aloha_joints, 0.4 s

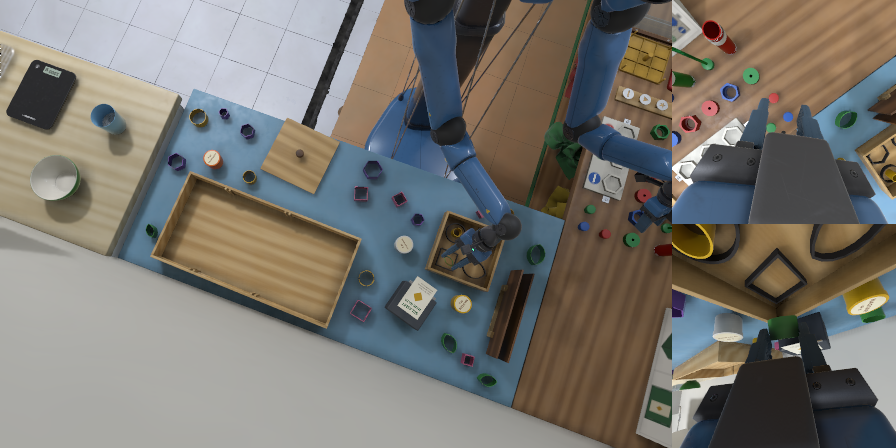R joints -31 34 63 -36 -91 -102, 644 -34 95, 38 -46 -80, 77 64 0, 39. L joints 32 24 115 2 -113 -5, 521 486 243, 38 21 -90, 44 -90 -2, 41. Torso joints 731. Base. Camera 739 -398 1371, -15 -1 -99, -5 100 0
[0.561, 0.423, 1.999, 0.030, -1.970, -0.095, 0.43, -0.535, 0.602, 1.108, -0.629, -1.585, -1.778, 0.41, 0.731, 0.000, 0.000, 0.000]

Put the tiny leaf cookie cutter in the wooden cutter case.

[0.561, 0.423, 2.000, 0.031, -1.970, -0.095, 0.43, -0.629, 0.558, 1.098, -0.735, -1.390, -1.876, 0.31, 0.731, 0.000, 0.000, 0.000]
